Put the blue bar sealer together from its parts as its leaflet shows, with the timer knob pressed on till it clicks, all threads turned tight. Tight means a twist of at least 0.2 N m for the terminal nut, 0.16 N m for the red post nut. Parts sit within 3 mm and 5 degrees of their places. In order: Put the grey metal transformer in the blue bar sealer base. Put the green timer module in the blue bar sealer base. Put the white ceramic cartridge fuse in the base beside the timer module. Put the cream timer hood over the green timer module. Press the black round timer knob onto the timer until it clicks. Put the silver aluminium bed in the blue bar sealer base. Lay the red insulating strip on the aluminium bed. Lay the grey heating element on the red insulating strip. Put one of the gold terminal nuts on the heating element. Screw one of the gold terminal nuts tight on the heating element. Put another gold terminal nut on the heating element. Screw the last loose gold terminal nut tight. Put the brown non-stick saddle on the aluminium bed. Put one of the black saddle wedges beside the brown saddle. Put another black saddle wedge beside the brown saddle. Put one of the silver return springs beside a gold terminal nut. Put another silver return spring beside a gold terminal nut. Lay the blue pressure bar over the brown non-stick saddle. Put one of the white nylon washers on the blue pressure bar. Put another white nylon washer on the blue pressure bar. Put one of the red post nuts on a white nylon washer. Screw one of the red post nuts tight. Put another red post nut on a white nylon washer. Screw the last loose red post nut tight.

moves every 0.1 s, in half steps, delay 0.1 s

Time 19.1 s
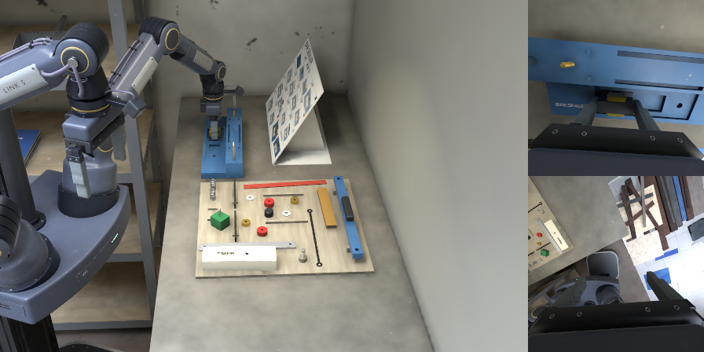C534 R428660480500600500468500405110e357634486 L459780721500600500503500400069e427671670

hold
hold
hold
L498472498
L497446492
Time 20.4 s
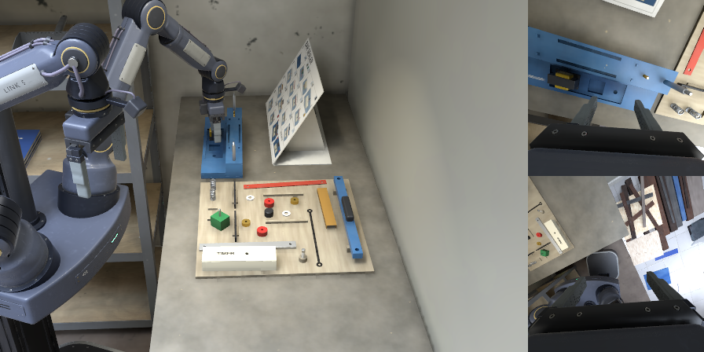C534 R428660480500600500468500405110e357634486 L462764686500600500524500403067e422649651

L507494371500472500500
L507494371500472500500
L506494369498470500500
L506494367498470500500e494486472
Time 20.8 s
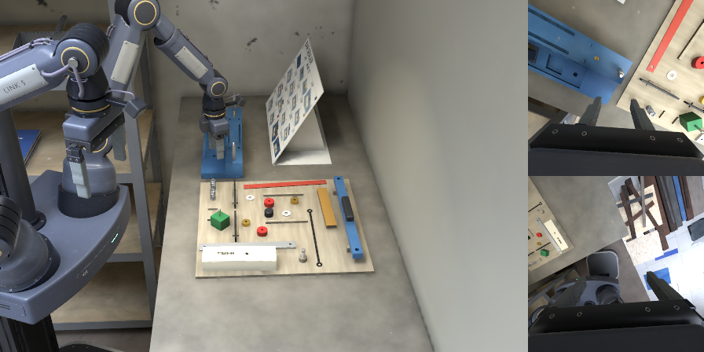C534 R428660480500600500468500405110e357634486 L464763658500600500543500410052e419643641

L507494373498470500500
L506496369500470500500
L506496367500470500500
L507494371498472500500
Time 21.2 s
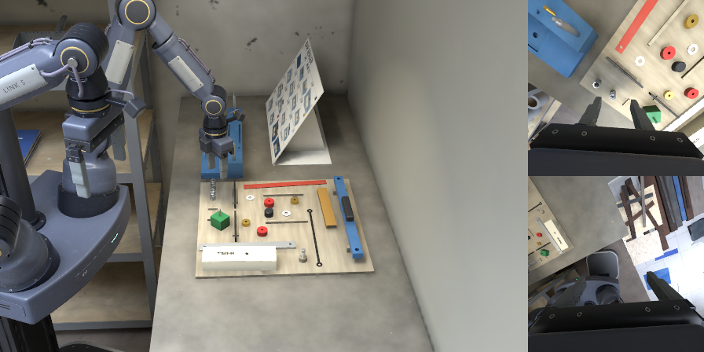C534 R428660480500600500468500405110e357634486 L466762631500600501561501421052e420640634

L507494375498476500500
L506500387498480500500
L504514421500488500500
L501524456500494500500
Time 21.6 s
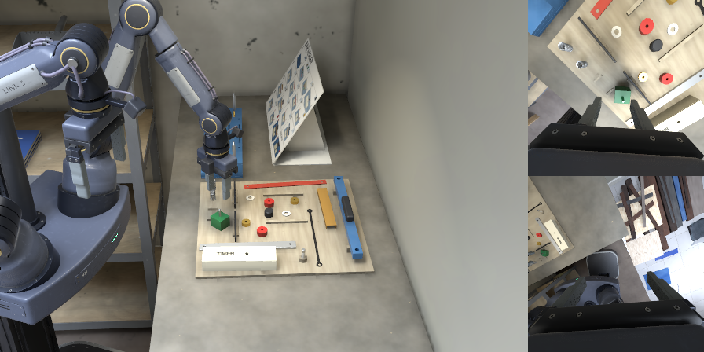C534 R428660480500600500468500405110e357634486 L468762606500600500573500432052e425640624

L499518482
hold
L498500500498500498500
hold
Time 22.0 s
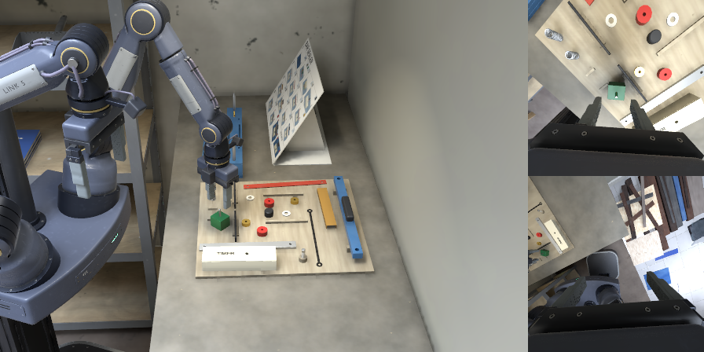C534 R428660480500600500468500405110e357634486 L469765602500600500574500433052e429641620

hold
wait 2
L500498502
hold
L498500502
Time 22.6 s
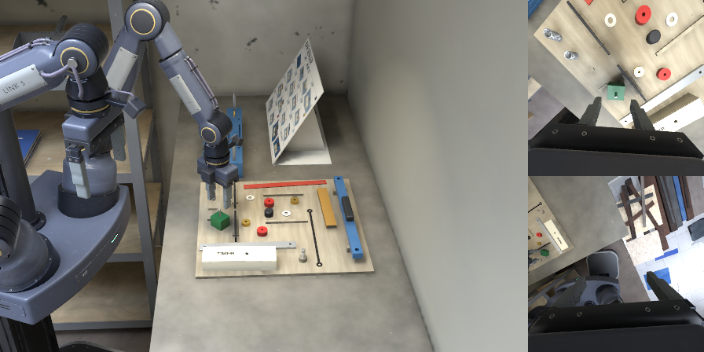C534 R428660480500600500468500405110e357634486 L469765602500600500574500433052e429641621

hold
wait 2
L498516500
L498532500
L498540500
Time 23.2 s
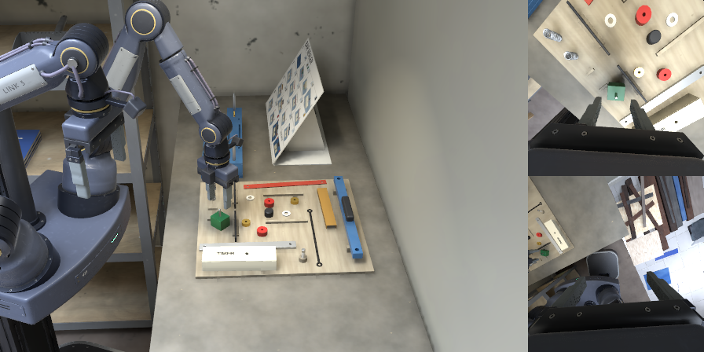C534 R428660480500600500468500405110e357634486 L469766602500600500574500433052e430642620

L500536500
L498534500500498500500
L498532500
L498532500
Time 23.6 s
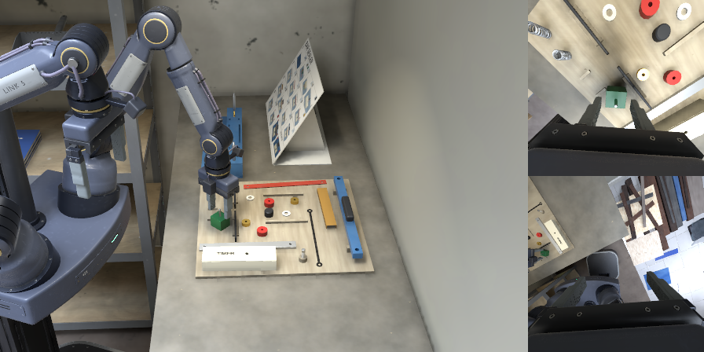C534 R428660480500600500468500405110e357634486 L469775602500600500575500433052e437646617

L498528500
L500516500
hold
L498500502
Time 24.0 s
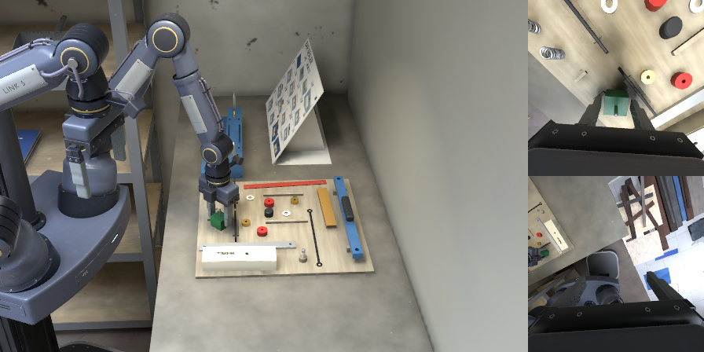C534 R428660480500600500468500405110e357634486 L469780602500600500575500434052e442649615

L498500500500500500479
L498500500
hold
hold
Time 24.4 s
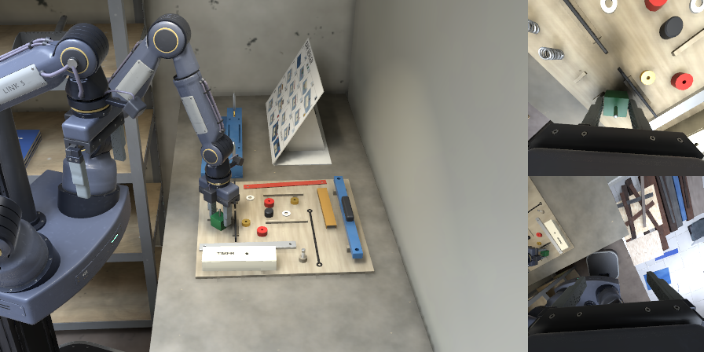C534 R428660480500600500468500405110e357634486 L469781602500600500575500434040e442650615

hold
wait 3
L498472504
L497444512
L493432541500506500500
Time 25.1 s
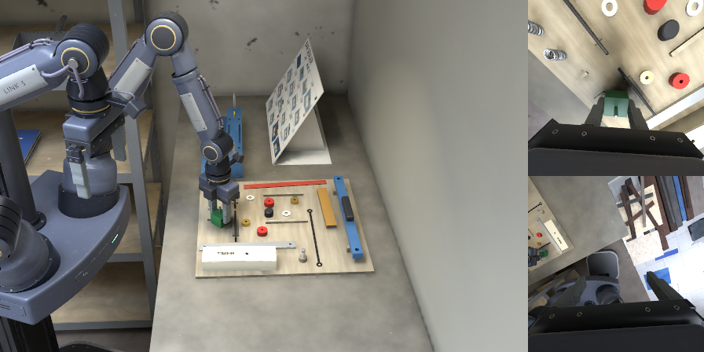C534 R428660480500600500468500405110e357634486 L469777603500600500575500434039e440648616

L491434573500512500500
L490456605500520500500
L489478625500528500500
L488490635500534500500
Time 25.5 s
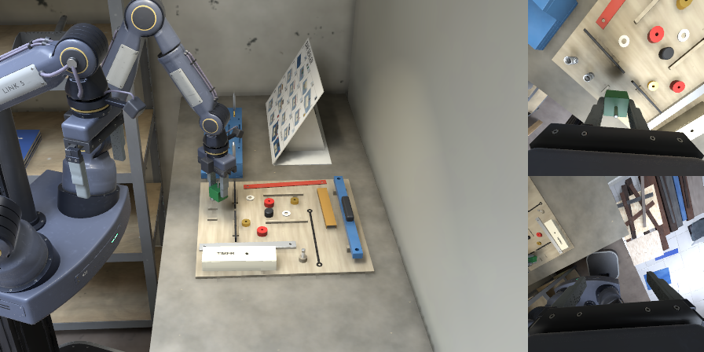C534 R428660480500600500468500405110e357634486 L467766620500600500567499426039e427641627

L488494635502536500500
L488494635502536500500
L486494637502536500500
L488494635502536500500
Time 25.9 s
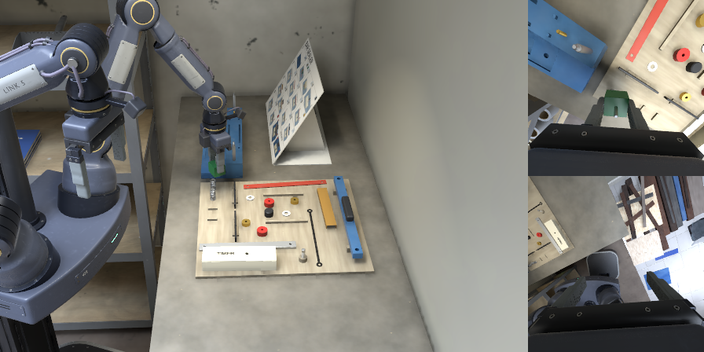C534 R428660480500600500468500405110e357634486 L464765648500600499546499411039e420642638

L488494635502536500500
L486494637500538500500
L486496635500536500500
L487502629502534500500
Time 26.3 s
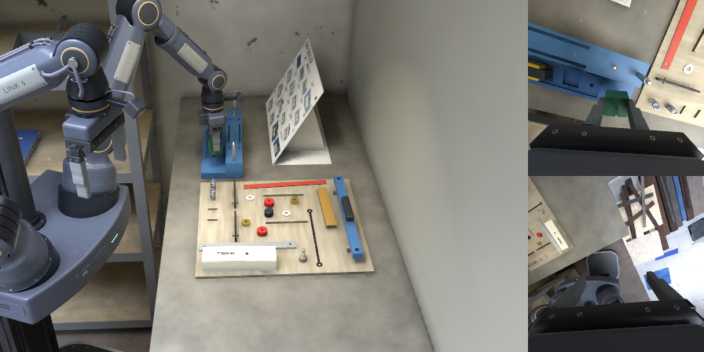C534 R428660480500600500468500405110e357634486 L462764677500600499521499402039e419646647

L488512615502528500500
L491528589502520498500
L493542563
L496546532502504500500
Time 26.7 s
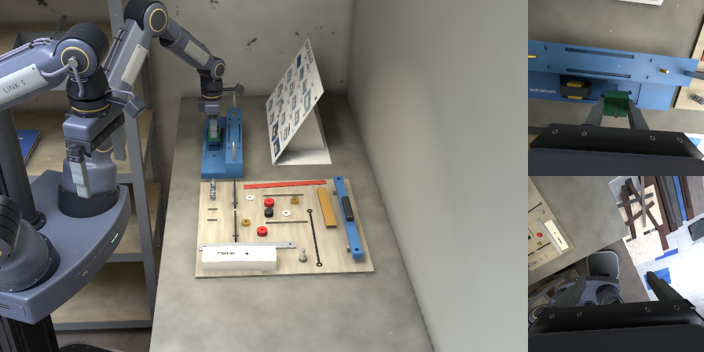C534 R428660480500600500468500405110e357634486 L460768700500600499504499400039e422654657

L497540512
L498522500
hold
hold
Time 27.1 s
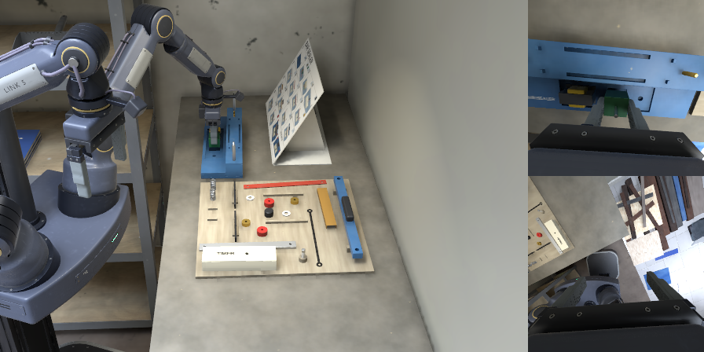C534 R428660480500600500468500405110e357634486 L459775703500600500503500400039e425660661

hold
hold
hold
L496496496
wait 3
L498500500
L498504500
